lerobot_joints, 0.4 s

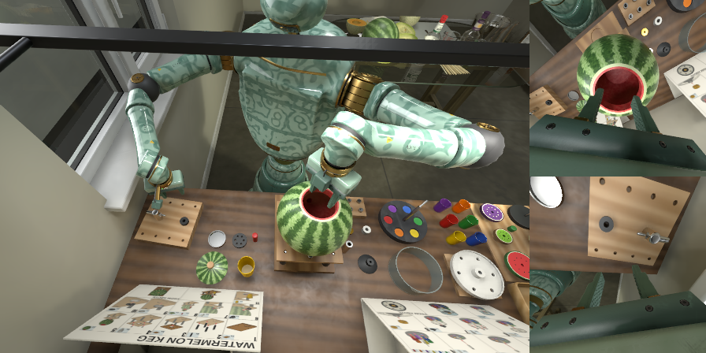R joints 90 32 -96 83 -130 111 -29, 510 -210 151, -12 -14 -98, 71 -71 2, 50. L joints 120 59 -94 119 151 -122 83, 390 261 359, 1 1 -100, 35 94 1, 50. Torso joints 360. Base. Camera 726 272 877, -50 -27 -83, -49 87 1
{"right_j1.pos": 89.6, "right_j2.pos": 32.1, "right_j3.pos": -95.9, "right_j4.pos": 82.9, "right_j5.pos": -130.1, "right_j6.pos": 110.8, "right_j7.pos": -29.3, "right_grip.pos": 46, "left_j1.pos": 120.2, "left_j2.pos": 59.2, "left_j3.pos": -93.9, "left_j4.pos": 119.3, "left_j5.pos": 150.5, "left_j6.pos": -122.1, "left_j7.pos": 82.9, "left_grip.pos": 45, "t1.pos": 360.3, "forward.pos": 0.0, "left.pos": 0.0, "turn_left.pos": 0.0}

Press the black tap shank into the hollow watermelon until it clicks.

{"right_j1.pos": 83.7, "right_j2.pos": 30.8, "right_j3.pos": -88.3, "right_j4.pos": 78.2, "right_j5.pos": -132.0, "right_j6.pos": 109.9, "right_j7.pos": 0.7, "right_grip.pos": 46, "left_j1.pos": 120.2, "left_j2.pos": 59.2, "left_j3.pos": -93.9, "left_j4.pos": 119.3, "left_j5.pos": 150.5, "left_j6.pos": -122.1, "left_j7.pos": 82.9, "left_grip.pos": 46, "t1.pos": 360.3, "forward.pos": 0.0, "left.pos": 0.0, "turn_left.pos": 0.0}
